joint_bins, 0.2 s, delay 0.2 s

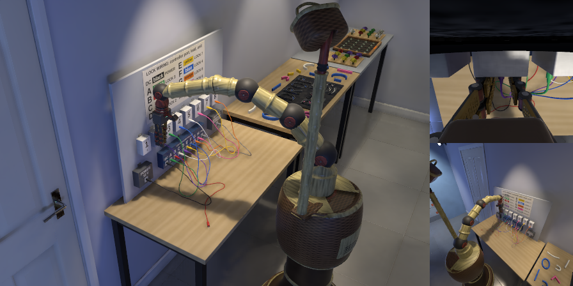R joints -29 43 12 51 -1 71 12, 722 385 274, 5 1 -100, 30 -95 0, 26. Torso joints 240. Base. Camera -833 1452 1453, 62 -57 -54, -67 -74 1

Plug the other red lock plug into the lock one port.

125 100 138 155 129 119 119 49 128 128 128 128
